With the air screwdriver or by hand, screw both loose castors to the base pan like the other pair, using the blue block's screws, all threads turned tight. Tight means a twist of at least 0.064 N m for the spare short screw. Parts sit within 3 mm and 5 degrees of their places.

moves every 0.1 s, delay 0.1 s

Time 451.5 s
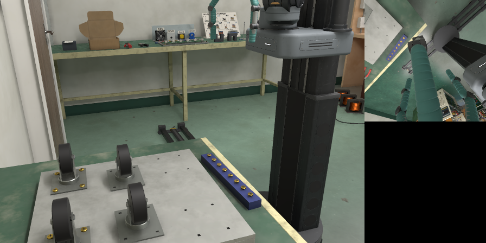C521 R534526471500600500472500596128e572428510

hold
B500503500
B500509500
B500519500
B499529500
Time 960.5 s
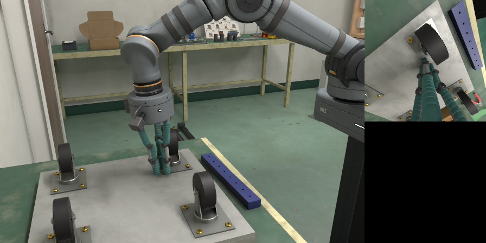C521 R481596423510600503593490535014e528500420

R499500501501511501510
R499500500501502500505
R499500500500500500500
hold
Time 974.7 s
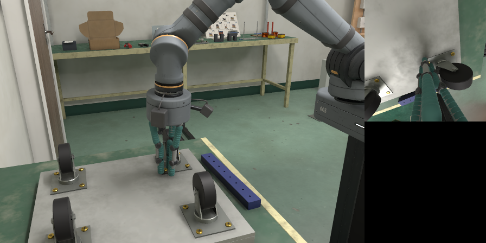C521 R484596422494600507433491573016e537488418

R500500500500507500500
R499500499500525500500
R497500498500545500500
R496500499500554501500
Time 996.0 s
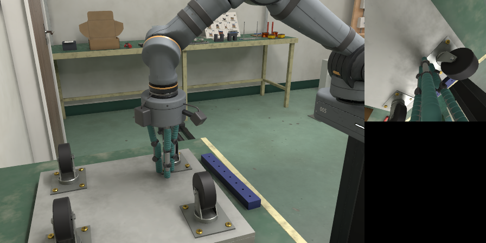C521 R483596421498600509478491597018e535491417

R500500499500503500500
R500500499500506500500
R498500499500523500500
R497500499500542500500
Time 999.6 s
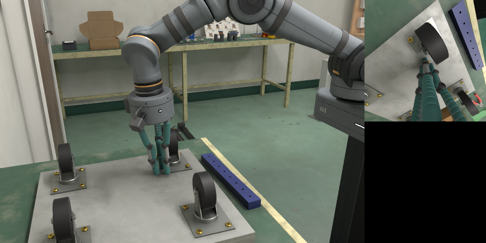C521 R481596423509600503593491537014e529500419

hold
hold
hold
hold
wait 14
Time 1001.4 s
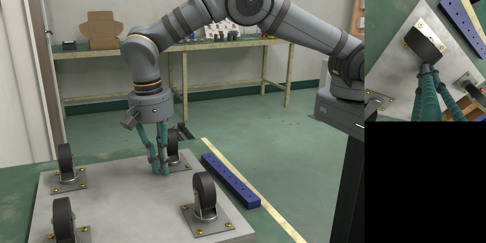C521 R481596423509600502597491523014e529501420

hold
R500500499499485502510
R501500498499469503505
R502500497499460502500
R502500497499460501500
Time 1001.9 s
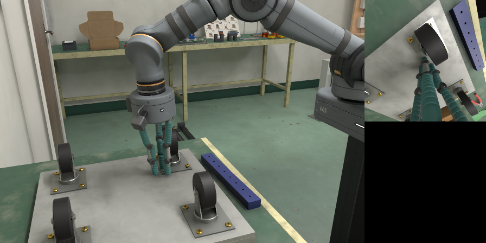C521 R481596423506600503590493544020e530499420

R501501499500475500500
R501500500500492500480
R500500500
R500500500500502500500
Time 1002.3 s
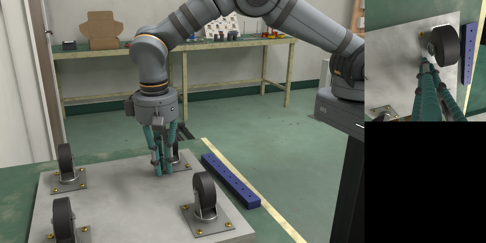C521 R481596422504600504566494574016e532497419

hold
R499500500500502500500
R499500500500502500500
R499500500500502500500
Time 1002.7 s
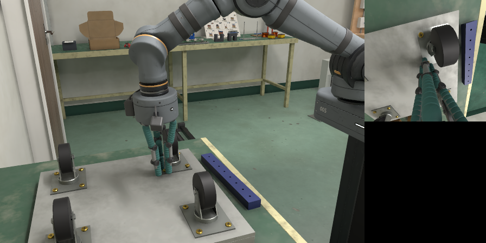C521 R481596422504600504568494573014e532497419

R499500500500505500500
R499500500500508500500
R499500500500509500500
R499500500500508500500
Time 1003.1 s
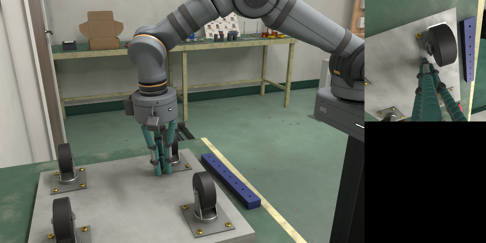C521 R481596422505600504574494567014e531497419

R499500500500507500500
R499500500500506500500
hold
R500500500500502500500
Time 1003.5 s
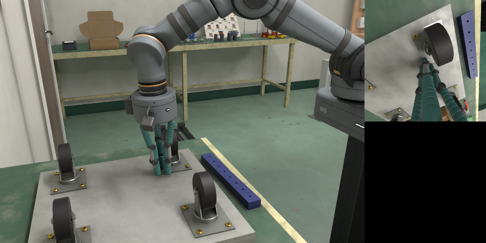C521 R481596422505600504580494560014e531498419

R500500500500502501500
R500500500500502500500
R500500500500502500500
R499500500500502500500
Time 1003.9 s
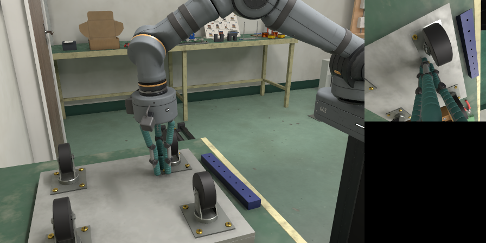C521 R481596422505600504581494559014e531498419

hold
R500500500500502500500
hold
hold
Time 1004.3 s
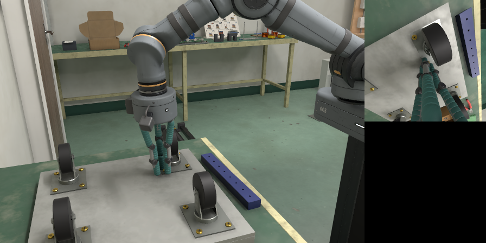C521 R481596422505600504582494557014e531498419

R500500500500502500500
hold
hold
R500500500500500500500
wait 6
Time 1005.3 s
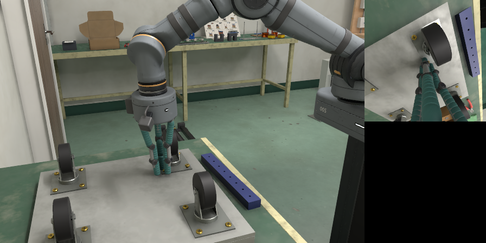C521 R481596422505600504582494556014e531498419

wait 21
R500500500500502500500
R500500500500503500500
R500500500500503500500
R500500500500503500500
hold
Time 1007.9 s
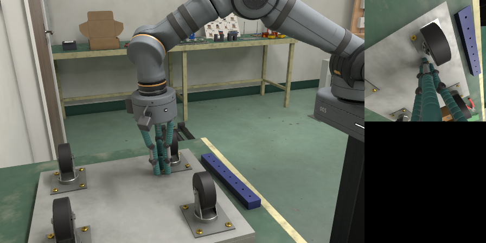C521 R481596422505600503584494554014e531498419

hold
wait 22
R501500500500500500510
R500500500500496500505
R500500500500492500500
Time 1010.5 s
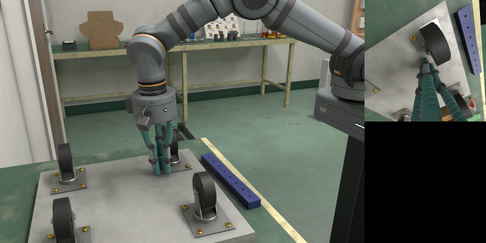C521 R481596422505600503585494553014e531498419

R500500500500489500500
R500500499500489500500
hold
R500500500500499500480
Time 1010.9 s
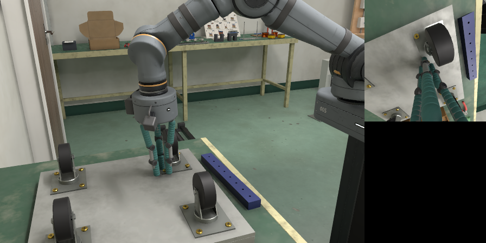C521 R481596422504600504576494564019e531497419

hold
R500500500500501500500
R500500500500502500500
hold
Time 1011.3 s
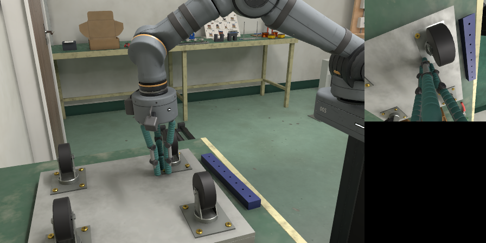C521 R481596422504600504576494565015e531497419

R499500500500501500500
R499500500500502500500
hold
R499500500500502500500
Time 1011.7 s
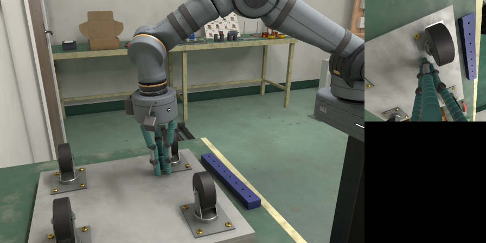C521 R481596422505600504577494563014e531498419

R499500500500502500500
R499500500500502500500
R500500500500502500500
R500500500500502500500
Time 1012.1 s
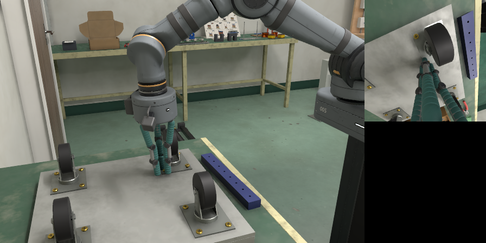C521 R481596422505600504579494562014e531498419

R500500500500502500500
R500500500500502500500
R500500500500500500500
hold
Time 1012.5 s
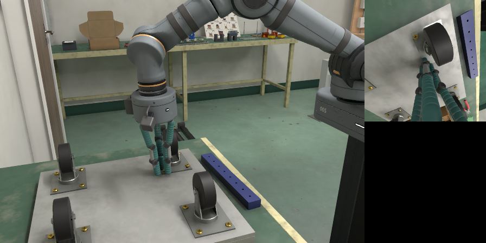C521 R481596422505600504580494560014e531498419

hold
hold
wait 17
R500500500500500500510
R500500500500500500505
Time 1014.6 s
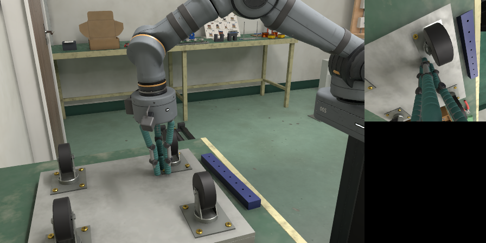C521 R481596422505600504580494560015e531498419

hold
hold
R500500500
R500497500
R499493500
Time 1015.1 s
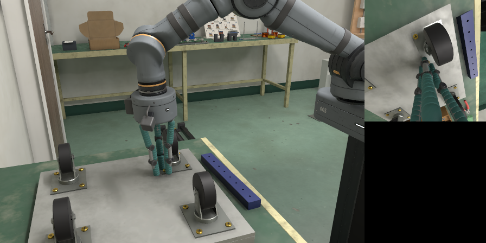C521 R481596422505600504580494560019e531498419

R495488504
R490485510501501499500
R485489523502502496500
R482496535503502495500
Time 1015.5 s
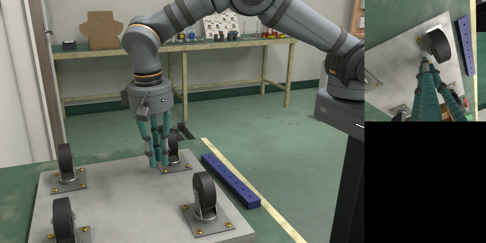C521 R478591425506600505580492559019e530496421

R487502538503502496500
R496503531502502497500
R501503517
R500503507501501500500
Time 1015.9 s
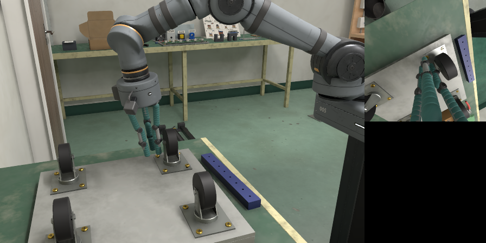C521 R474591440513599508581485556019e521501430

R500502502
R500501501
hold
hold
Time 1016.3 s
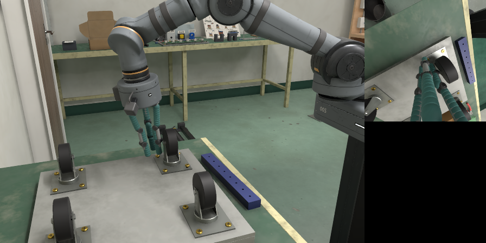C521 R474592441513599509582485556019e521501430

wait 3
R500503500500499500500
R501506500
R501507500
R501506500500499500500
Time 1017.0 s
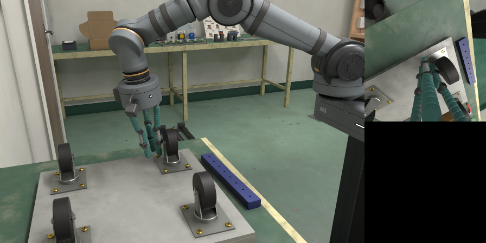C521 R474593441513599509581485557019e521502430

R501505500
R501504500500499500500
R501503500
R500502500500499500500
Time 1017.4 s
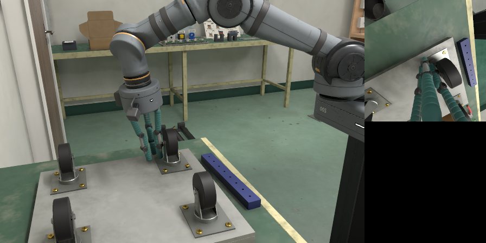C521 R475596441513599509580485558019e521503430

hold
R500501501500501500481
hold
R500500500500501500500
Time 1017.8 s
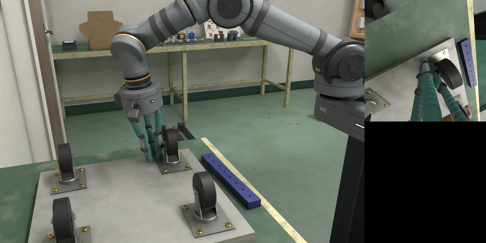C521 R475596441512599509580485558019e521503430

R500500500500502500500
hold
R500500500500501500500
R499500500500505500500
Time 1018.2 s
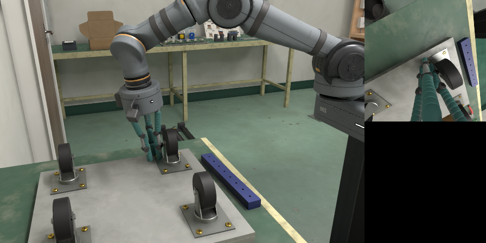C521 R475596441513599509581485556015e521503430

R499500501500521500500
R499500503500538500500
R499500503500546500500
R500500504500547500500
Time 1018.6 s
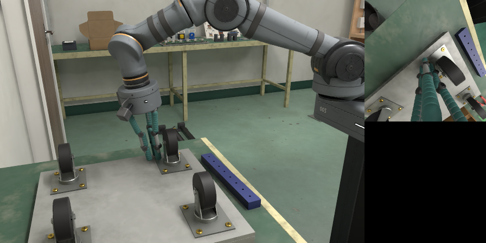C521 R475596442515599504594484529014e519505433

R500500503501547500500e502508509
R501500503501544500500
R501500502501527500500
R500500500501507500510
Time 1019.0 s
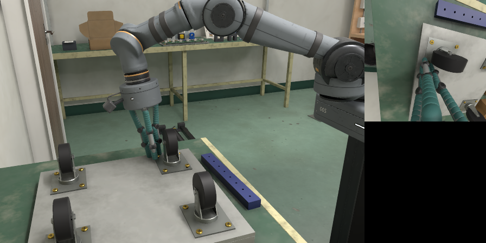C521 R475596443514599493591484461014e520508438

R499500498500484499505
R498499497500465500500
R499500496500454500500
R500500495500450500500
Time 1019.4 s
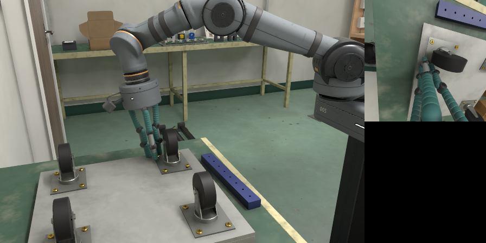C521 R474596443515599496596484478019e519507436

R502500496500448500500
R502500497500451500500
R502500497500470500500
R501501499500491500481
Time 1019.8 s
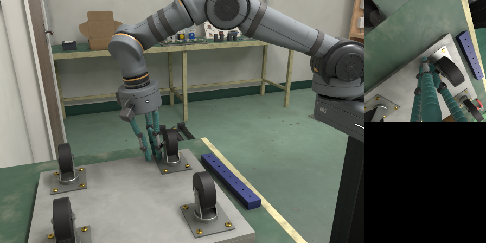C521 R475596441513599508585484551019e520503431

hold
R500501501500502500500
R500500500500502500500
R500500500500502500500
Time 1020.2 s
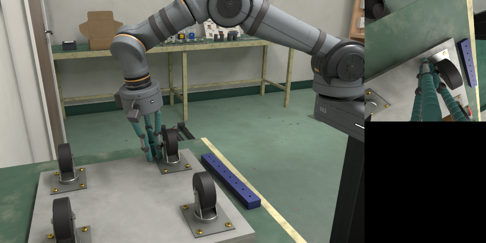C521 R475596441513599509580484557015e521502430

R500500500500502500500
R499500500500505500500
R499500501500521500500
R498500503500538500500e495512509
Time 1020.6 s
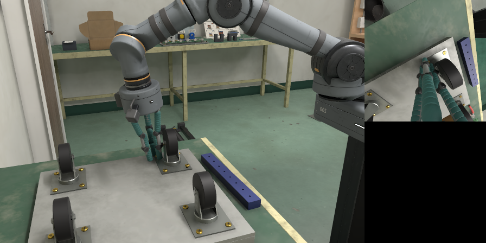C521 R475596441513599509583484554014e520503431

R499500503500546500500
R499500503500547501500
R500500503500547500500
R501500503501544500500
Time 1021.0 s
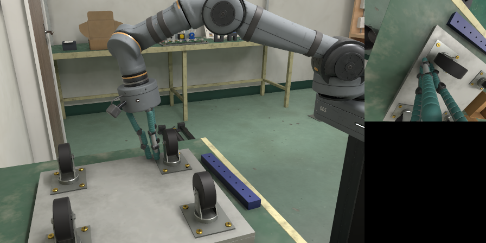C521 R474596443516599499599484494014e519507435

R500500502501528500500
R500500500501510500510
R500500499500501500505
R500500499500500500500
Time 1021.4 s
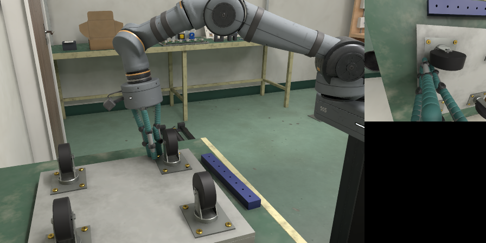C521 R475596444514599492587484454015e520508438

hold
hold
hold
R499500499500479500500
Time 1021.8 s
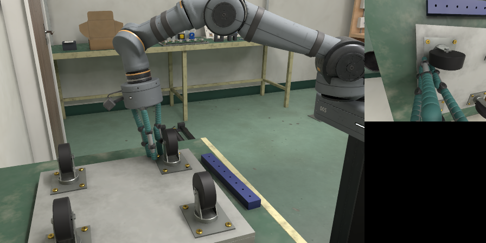C521 R475596443514599492587484453019e520507438

R498500497500458500500
R499500496500451500500
R501500496500451500500
R502500496500451500500
